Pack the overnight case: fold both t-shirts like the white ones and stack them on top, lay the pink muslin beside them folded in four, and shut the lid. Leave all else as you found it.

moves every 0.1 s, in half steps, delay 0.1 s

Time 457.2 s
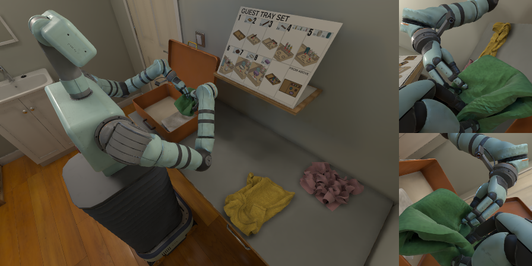C546 R485648452507594534441476577001t513534603i518549606m500547605e489650360 L469648470535594504430523567000t516463602i518450606m507453605e373641484

B500544500
B500535500
B500525500
B500516500
hold
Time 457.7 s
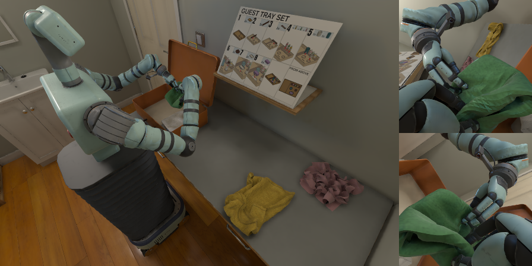C546 R469648469507594534441476577001t513534603i518549606m500547605e474650377 L453648488535594504430523567000t516463602i518450606m507453605e358641502

hold
B500500500
hold
hold
hold
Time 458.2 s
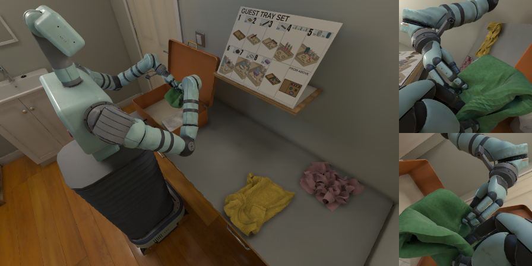C546 R470648469507594535441476577001t513534603i518549606m500547605e473650377 L454648487534594504430523567000t516463602i518450606m507453605e358641502

hold
hold
hold
R497506495 L498506496
R494516495499502499500 L494516495
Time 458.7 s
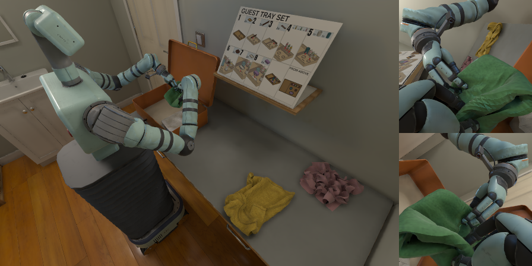C546 R469648470507594534441476577001t513534603i518549606m500547605e473650377 L453648488534594504430523567000t516463602i518450606m507453605e358641502

R491526492497502497500 L493526493500502500500
R490534491497504497500 L493534493500504500500
R491538492497504497500 L493536493
R492538491496502499500 L493536493501502501500
R492536491496502499500 L493536493
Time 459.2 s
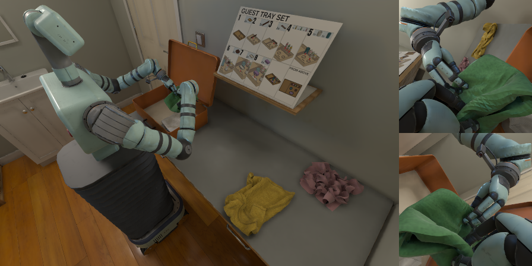C546 R467657468510594532442479579001t513534603i518549606m500547605e469655374 L451657487534594503431523569000t516463602i518450606m507453605e354647499

R491538492497504497500e475520491 L493538493500502500500
R491538495497504497500e473520492 L493538493500504500500
R493536493 L493538493
R493536493497502500500 L494536495
R494538495497502500500 L495538493500502503500e497520479
